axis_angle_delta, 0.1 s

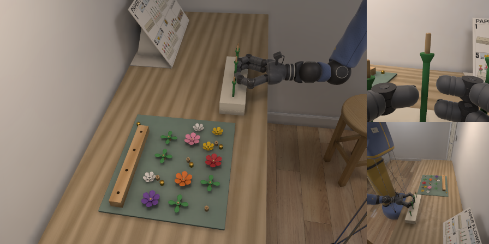R 657 -356 108, 95 31 0, 31 -95 0, 18, tips 0 -22 159, 15 19 160, -15 18 160. Base. Camera 427 575 817, 31 -63 -71, -92 -38 -6

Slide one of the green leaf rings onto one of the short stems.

gripper: 2.0; thumb: 0.0 -0.1 0.0; index: 0.0 0.1 0.0; middle: 0.0 0.2 0.0
